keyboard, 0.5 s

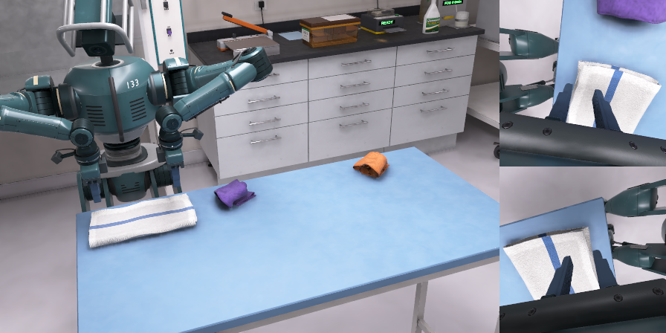R -486 716 1280, -4 99 13, -27 -14 95, 33. L -264 714 1348, -4 99 14, 27 15 -95, 33. Base. Camera 1648, -2 45 89, 100 5 0

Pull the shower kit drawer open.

R> r3 s1 i1 L> r3 B -1 0 0.0
